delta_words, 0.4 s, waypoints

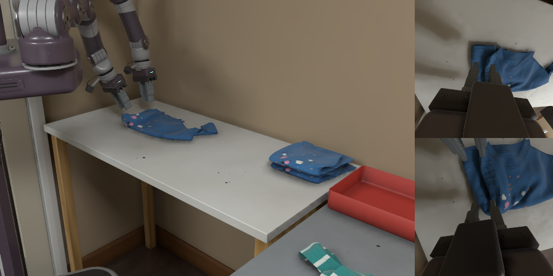R -319 552 1659, 37 92 16, 72 -17 -68, 28. L -241 554 1748, 12 99 -12, 72 -17 -68, 26. Base. Camera 624, 0 38 92, 100 0 0

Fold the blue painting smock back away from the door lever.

R up 40 near 1 tipaway 4 tipleft 5 L left 1 up 39 tipaway 4 tipleft 5 B500500500
